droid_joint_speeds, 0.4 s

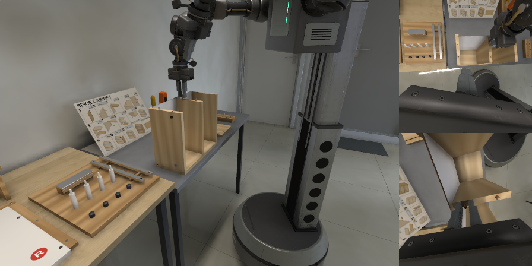R joints 94 -8 -118 67 -65 14 107, 557 10 1044, 0 0 -100, -87 49 0, 16. L joints 113 47 -105 123 -61 1 -58, 517 218 1228, 30 -30 -90, -71 -70 0, 0. Torso joints 919. Base. Camera 484 992 1279, 0 -92 -40, -100 1 -3

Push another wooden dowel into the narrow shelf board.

[0.05, 0.01, 0.03, 0.00, -0.04, 0.04, -0.02, 0.85, 0.00, 0.00, 0.00, -0.01, 0.00, 0.00, -0.01, 1.00, 0.000, 0.000, 0.000, 0.000]
